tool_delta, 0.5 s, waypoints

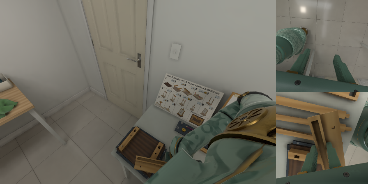R 167 637 166, 1 100 0, -19 1 -98, 22. L -515 396 -47, 1 100 -1, -71 1 70, 54. Base. Head -35 42. Camera 765, 0 67 74, 100 0 0

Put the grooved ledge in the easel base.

R390436527500499550478 L500500500 B500500500 E500500
